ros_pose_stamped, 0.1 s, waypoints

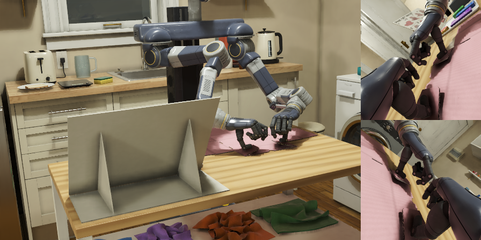R 622 -44 25, 34 37 -86, 39 78 49, 23, tips 16 20 107, 17 73 108, 6 44 74, -10 41 66, -22 39 60. L 624 39 27, 33 -38 -87, -37 79 -49, 23, tips 17 -20 108, 17 -73 108, 6 -44 74, -10 -40 66, -21 -39 59. Base. Camera 1920 -873 494, -90 37 -23, 39 92 -5
right_pose: {position: {x: 0.6220, y: -0.0441, z: 0.0254}, orientation: {x: 0.240, y: 0.935, z: 0.230, w: 0.123}}
right_gripper: {position: 0.0234}
right_thumb: {thumb_x: 0.0161, thumb_y: 0.0198, thumb_z: 0.1074}
right_index: {index_x: 0.0165, index_y: 0.0727, index_z: 0.1077}
right_middle: {middle_x: 0.0061, middle_y: 0.0437, middle_z: 0.0742}
right_ring: {ring_x: -0.0103, ring_y: 0.0406, ring_z: 0.0657}
right_little: {little_x: -0.0217, little_y: 0.0392, little_z: 0.0597}
left_pose: {position: {x: 0.6243, y: 0.0395, z: 0.0270}, orientation: {x: -0.227, y: 0.939, z: -0.231, w: 0.119}}
left_gripper: {position: 0.0230}
left_thumb: {thumb_x: 0.0169, thumb_y: -0.0202, thumb_z: 0.1076}
left_index: {index_x: 0.0166, index_y: -0.0726, index_z: 0.1075}
left_middle: {middle_x: 0.0063, middle_y: -0.0438, middle_z: 0.0742}
left_ring: {ring_x: -0.0100, ring_y: -0.0401, ring_z: 0.0658}
left_little: {little_x: -0.0214, little_y: -0.0389, little_z: 0.0595}
base: {forward: 0.0000, left: 0.0000, turn_left: 0.000}

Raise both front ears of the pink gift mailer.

right_pose: {position: {x: 0.6232, y: -0.0429, z: 0.0234}, orientation: {x: 0.241, y: 0.934, z: 0.232, w: 0.123}}
right_gripper: {position: 0.0226}
right_thumb: {thumb_x: 0.0171, thumb_y: 0.0202, thumb_z: 0.1070}
right_index: {index_x: 0.0164, index_y: 0.0728, index_z: 0.1078}
right_middle: {middle_x: 0.0061, middle_y: 0.0438, middle_z: 0.0734}
right_little: {little_x: -0.0213, little_y: 0.0393, little_z: 0.0600}
left_pose: {position: {x: 0.6234, y: 0.0394, z: 0.0257}, orientation: {x: -0.228, y: 0.938, z: -0.232, w: 0.120}}
left_thumb: {thumb_x: 0.0170, thumb_y: -0.0202, thumb_z: 0.1066}
left_index: {index_x: 0.0163, index_y: -0.0723, index_z: 0.1071}
left_middle: {middle_x: 0.0063, middle_y: -0.0438, middle_z: 0.0743}
left_little: {little_x: -0.0206, little_y: -0.0391, little_z: 0.0593}
base: {forward: 0.0000, left: -0.0002, turn_left: 0.000}
